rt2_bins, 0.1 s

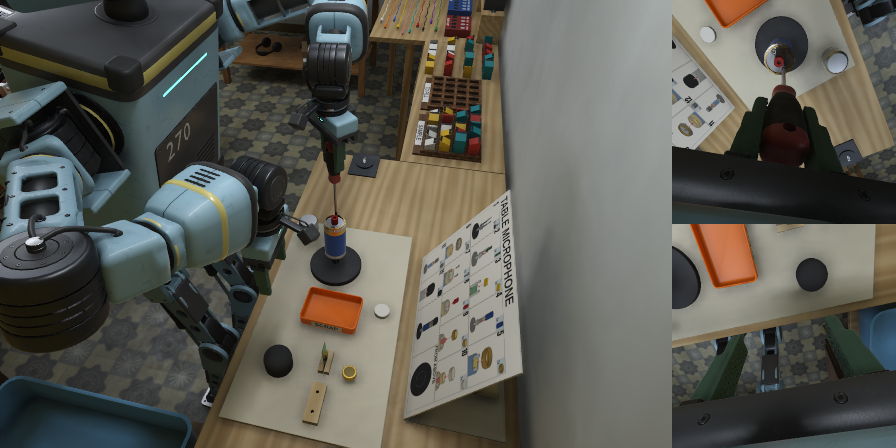R 335 -220 252, 0 -1 -100, 3 -100 1, 74. L 389 27 329, 2 0 -100, -72 69 -1, 31. Base. Camera 582 -687 889, -18 68 -71, 97 24 -2

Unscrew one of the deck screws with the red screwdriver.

0 128 128 128 128 128 128 83 128 129 128 130 127 85 255 128 128 128
